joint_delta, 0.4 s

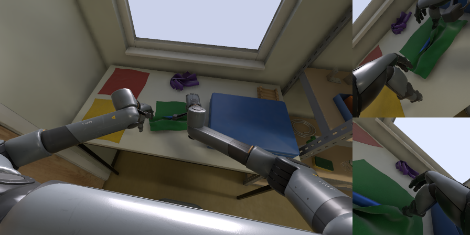R joints 36 19 -69 72 -19 -48 86, 632 30 830, 34 5 -94, 93 13 34, 58, tips 17 10 124, 27 84 125, 6 84 125, -16 84 121. L joints 14 61 -45 120 34 -65 49, 473 225 863, -24 3 -97, -96 13 25, 76, tips 17 -1 124, 28 -93 125, 6 -93 124, -17 -93 121. Torso joints 734. Base. Head 10 56. Camera 120 12 1477, 55 10 -83, 17 -99 0

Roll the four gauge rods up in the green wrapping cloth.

R499502501501500502500501t500500500i500500500m500500500r500500500 L500500500500500500500499t500500500i500500500m500500500r500500500 B500500500
